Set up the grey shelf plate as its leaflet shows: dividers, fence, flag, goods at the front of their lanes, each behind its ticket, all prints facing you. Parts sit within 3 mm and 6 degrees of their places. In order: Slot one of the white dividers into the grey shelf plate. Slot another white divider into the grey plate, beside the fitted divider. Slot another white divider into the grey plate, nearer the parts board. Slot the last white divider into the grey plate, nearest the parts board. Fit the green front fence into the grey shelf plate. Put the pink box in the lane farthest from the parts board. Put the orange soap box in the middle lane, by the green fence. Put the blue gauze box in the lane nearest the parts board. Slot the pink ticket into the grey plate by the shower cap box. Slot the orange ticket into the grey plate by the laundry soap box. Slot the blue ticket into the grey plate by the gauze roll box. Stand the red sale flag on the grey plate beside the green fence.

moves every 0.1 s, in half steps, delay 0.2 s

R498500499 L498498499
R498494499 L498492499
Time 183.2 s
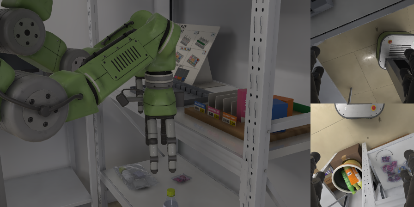C516 R503581432500600500490500600126t518426647i518574647m482574647r482426647e453538376 L492581534500600500509500400126t518574647i518426647m482426647r482574647e445540477

R498480499e500480500 L498480499e500482500
R498464499e500466500 L497466497e498468499
R497458497e500462500 L497458497e500460500
R497466497e498466499 L498466499e500464500
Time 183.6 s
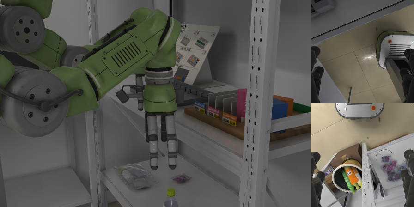C516 R503577432500600500490500600126t518426647i518574647m482574647r482426647e453534376 L492577534500600500509500400126t518574647i518426647m482426647r482574647e445536477

R498482499e498478499 L498480499e500480500
hold
hold
hold
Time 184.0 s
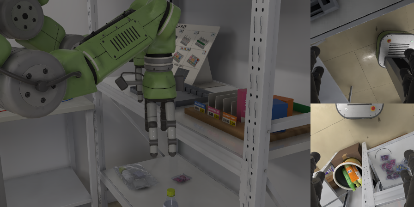C516 R503572432500600500490500600126t518426647i518574647m482574647r482426647e453529376 L492572534500600500509500400126t518574647i518426647m482426647r482574647e445531477

hold
R508494491t500501500i500499500m500499500r500501500 L514498517
R520490482t500507500i500494500m500494500r500506500 L525498539
R540488473498500499500t500512500i500488500m500488500r500512500 L520498561500494500500e530486545
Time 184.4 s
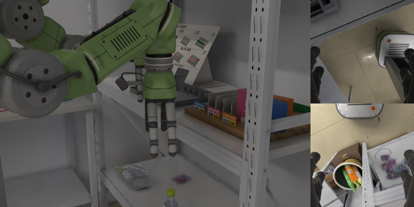C516 R503572432500600500490500600126t518426647i518574647m482574647r482426647e453529376 L492572535500600500509500400126t518574647i518426647m482426647r482574647e445532477

R558488465t500511500i500489500m500489500r500511500 L505500569501488498500
R566488458497498500500t500509499i500490499m500490499r500510499 L485498563501484498500
R564488457t500506500i500489500m500489500r500511500 L466498547501482498500
R550488464497500497500t500505500i500489500m500489500r500511500 L456496531503484500500
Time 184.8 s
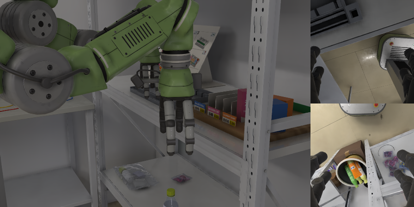C516 R513570425500600499490501600107t518439647i518561647m482561647r482439647e455528378 L495572548500600499515499401126t518574647i518426647m482426647r482574647e451529486

R533490473t500505500i500488500m500488500r500512500 L448496519503484500500
R514494486t500507500i500489500m500489500r500511500 L431496511502480501500
Rt500508500i500489500m500489500r500511500 L418498508500476500500
Rt500508500i500488500m500488500r500512500 L427498504500480500500
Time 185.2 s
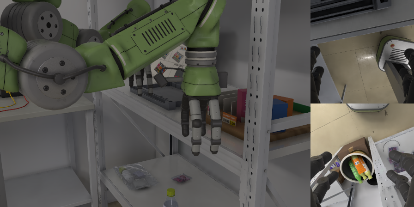C516 R523568419500600498490502599086t518446647i518548647m482548647r482452647e461527380 L486572555501600500528500404126t518574647i518426647m482426647r482574647e450529489

Rt500509500i500488500m500488500r500512500 L447498498500486500500
Rt500509500i500488500m500488500r500512500 L474498497
R500500497t500509500i500488500m500488500r500512500 L491500498
Rt500511500i500487500m500487500r500513500
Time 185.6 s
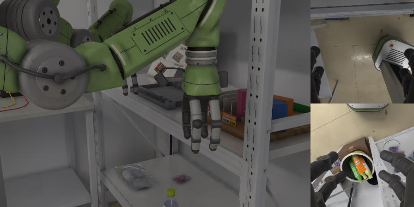C516 R523568419501600497490503599058t518458647i518532647m482532647r482468647e461527380 L472572556501600500540499409126t518574647i518426647m482426647r482574647e445529486

Rt500512500i500487500m500487500r500513500 L500498497
Rt500512500i500494500m500494500r500506500
Rt500512500i500494500m500494500r500506500
R497498497t500512500 L495498496
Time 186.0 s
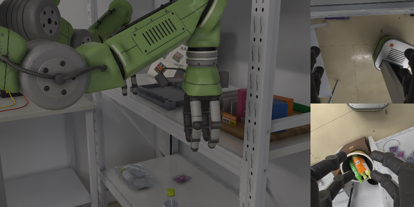C516 R524568419501600497490503599033t518471647i518519647m482519647r482481647e461527380 L472572556501600500540500408126t518574647i518426647m482426647r482574647e445529486

R495498496t500508497i500486495m500486495r500514495 L495496496
Rt500502500i500499500m500499500r500501500
Rt500503500i500496499m500496499r500504499
Rt500513496i500485493m500485493r500515493
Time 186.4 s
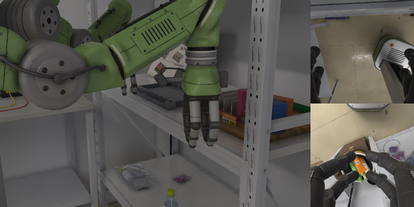C516 R523568418501600497490503599011t518484645i518510645m482510645r482490645e461527380 L471572556501600500540500408126t518574647i518426647m482426647r482574647e445529486

Rt500502500i500503501m500503501r500497501
B500502501
B501507504
B502514508
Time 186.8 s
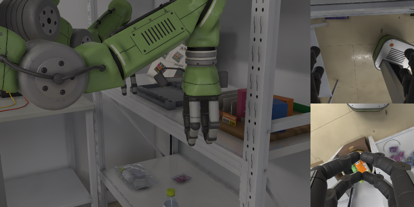C516 R523568419501600497490503599006t518487645i518510645m482511645r482489646e461527380 L471572556501600500540500408126t518574647i518426647m482426647r482574647e445529486

B502521512
Ri500501500m500501500r500499500 B502529515
B503536519
B504542523
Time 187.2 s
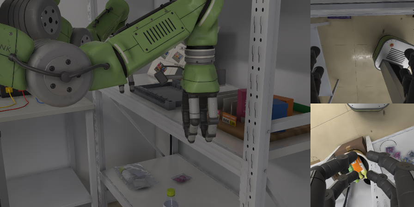C516 R523568430501600498486502599013t518486646i518514647m482514647r482486647e462527390 L467571565501600500543500410126t518574647i518426647m482426647r482574647e443529495

B504546526
B504551528
B504554529
B505557531
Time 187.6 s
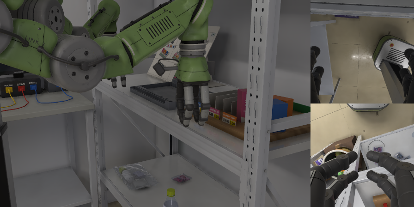C516 R522568454501600497480503598013t518486646i518515647m482515647r482485647e463527406 L457572585501600500549500413126t518574647i518426647m482426647r482574647e438529510

B505559533
L497500500 B505560533
B504559532
B504558532
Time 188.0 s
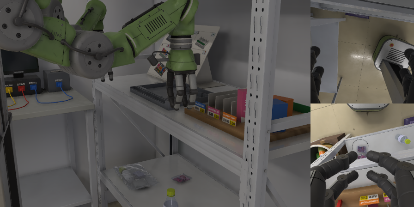C516 R517568493501600498469503595013t518486646i518515647m482515647r482485647e463527442 L437572617501600500558500419126t518574647i518426647m482426647r482574647e426529543

B505556531
B505553529
B504549527
B504545525
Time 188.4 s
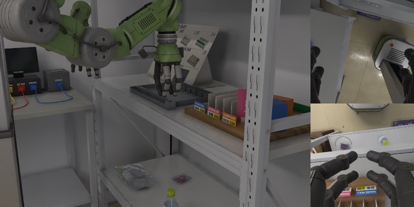C516 R508568527502600497461503592013t518486646i518515647m482515647r482485647e460527471 L418572642501600500566499425126t518574647i518426647m482426647r482574647e414529567

R500498496 B504539522
B503533518
B502526514
B502520511
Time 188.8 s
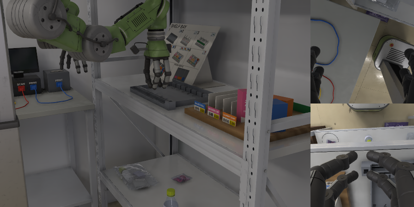C516 R501568548502600497455503589013t518486646i518515647m482515647r482485647e457527487 L404572657501600500570499429126t518574647i518426647m482426647r482574647e405528580

B501512507
hold
hold
hold
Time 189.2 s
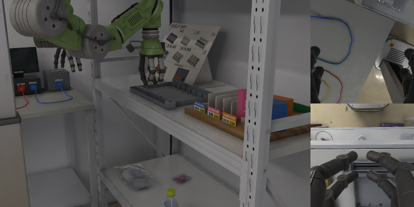C516 R497568557502600497452503588013t518486646i518515647m482515647r482485647e454527497 L397572664501600500572499431126t518574647i518426647m482426647r482574647e400528589

hold
hold
hold
hold
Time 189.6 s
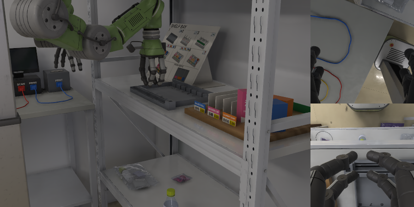C516 R498568556502600498453503588013t518486646i518515647m482515647r482485647e455527497 L398571663501600500572500431126t518574647i518426647m482426647r482574647e400529589

hold
hold
hold
E492501
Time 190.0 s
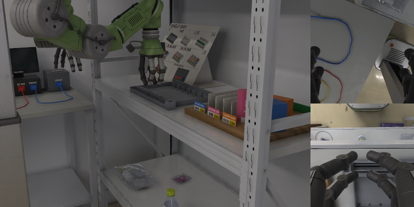C516 R497568557502600498452503588013t518486646i518515647m482515647r482485647e455527497 L397572664501600500572499431126t518574647i518426647m482426647r482574647e400529589

E470502
E438504
E405507
E380509
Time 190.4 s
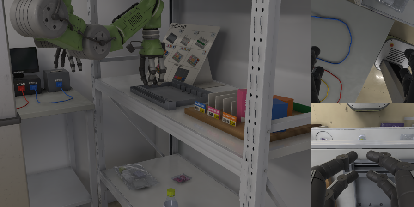C516 R498568557502600498453503588013t518486646i518515647m482515647r482485647e455527497 L397572663501600500572500431126t518574647i518426647m482426647r482574647e400529589

E367510
E369509
E386508
E416506
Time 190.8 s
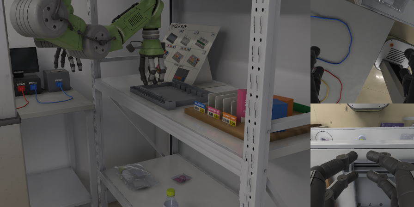C516 R498568557502600498453503588013t518486646i518515647m482515647r482485647e455527497 L397572664501600500572499431126t518574647i518426647m482426647r482574647e400529589

E451504
hold
hold
hold
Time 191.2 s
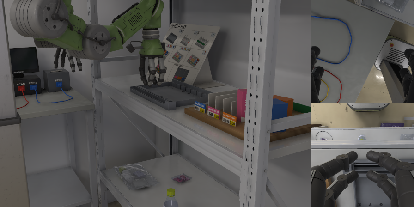C516 R498568557502600498453503588013t518486646i518515647m482515647r482485647e455527497 L397572663501600500572500431126t518574647i518426647m482426647r482574647e400529589

hold
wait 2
R509486495
R521476493
R546484490
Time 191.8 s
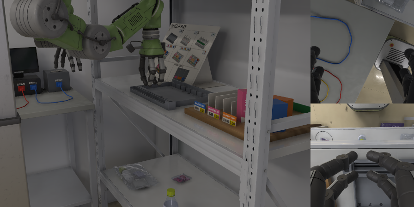C516 R498568557502600498453503588013t518486646i518515647m482515647r482485647e455527497 L397572663501600500572500431126t518574647i518426647m482426647r482574647e400529589

R571496486
R590502480498500500500
R600504480
R602504478
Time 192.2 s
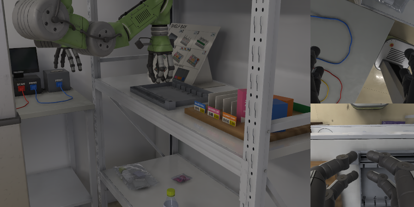C516 R510565555501600498452503588013t518486646i518515647m482515647r482485647e462525502 L397572663501600500572499431126t518574647i518426647m482426647r482574647e400529589

R602502478e558490520
R602502478499500496500e560484520
R600502478
R592502480
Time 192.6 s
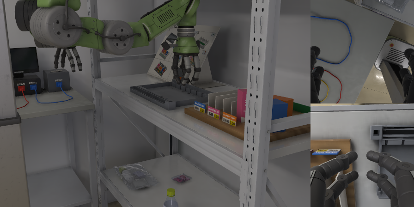C516 R532566550501600496452503588013t518486646i518515647m482515647r482485647e475522507 L397572664501600500572499431126t518574647i518426647m482426647r482574647e400528589

R579502483
R552510487
R527516494
R508512497
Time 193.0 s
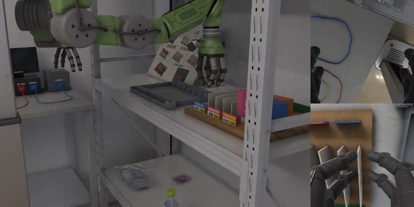C516 R550567547501600496452504588013t518486646i518515647m482515647r482485647e485521509 L397572663501600500572500431126t518574647i518426647m482426647r482574647e400528589

hold
hold
hold
hold
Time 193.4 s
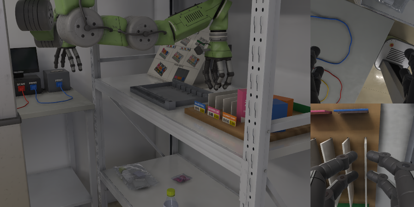C516 R553569546502600496452505588013t518486646i518515647m482515647r482485647e487522510 L397572663501600500572500431126t518574647i518426647m482426647r482574647e400528589

hold
R500500498
hold
hold
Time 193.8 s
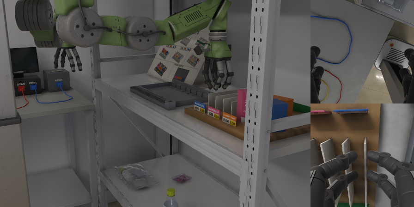C516 R553569546502600496452505588013t518486646i518515647m482515647r482485647e487522510 L397572663501600500572500431126t518574647i518426647m482426647r482574647e400528589

R499514506498498500500
R501530510
R501536506
R500530502t500502500i500497500m500497500r500503500
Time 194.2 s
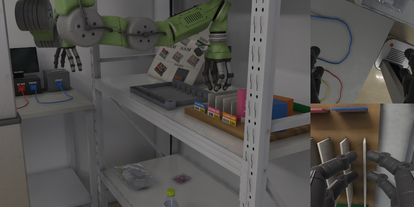C516 R554572548502600495452506587013t518486646i518515647m482515647r482485647e488523511 L397572663501600500572500431126t518574647i518426647m482426647r482574647e400528589

R498520498t500504500i500495500m500495500r500505500
R499508496m500495500r500505500
R499502496t500504500i500495500m500495500r500505500
Rt500504500i500495500m500495500r500505500
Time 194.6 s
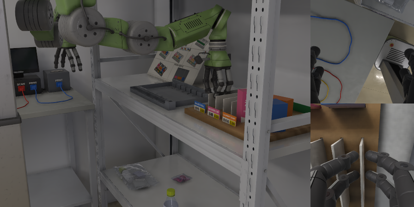C516 R554577548502600495452506587007t518488646i518512647m482512647r482488647e487525511 L397572664501600500572500431126t518574647i518426647m482426647r482574647e400528589

Rt500504501i500495500m500495500r500505500
Rt500500499i500498499m500498499r500502499
Rt500512493i500480489m500480489r500520489
Rt500524484i500464475m500464475r500536475
R498494498t500531478i500456464m500456464r500544463
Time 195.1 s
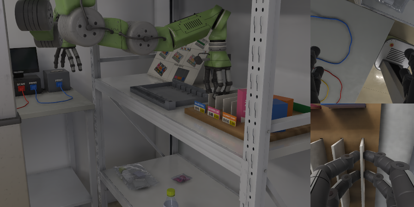C516 R554577548503600495452506587001t518491647i518509647m482508647r482491648e487525511 L397572663501600500572500431126t518574647i518426647m482426647r482574647e400528589

R498478498t500530479i500458465m500457465r500543464
R498462498i500458466m500458466r500543465
R494454503t500529480
R486456512
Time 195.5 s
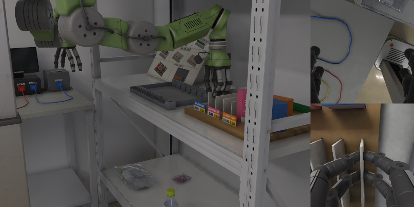C516 R554576548502600495452506587000t518493645i518506645m482506646r482493646e487524511 L397572664501600500572500431126t518574647i518426647m482426647r482574647e400528589

R472472530
R455488550
R440496568500502500500
R433498577
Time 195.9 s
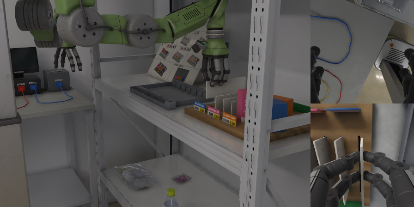C516 R551567552503600495452506587000t518493645i518506645m482506646r482493646e486520512 L397572663501600500572500431126t518574647i518426647m482426647r482574647e400528589

R430500581
R432498581e479496535
R432498579e481496538
R430498579e480492540
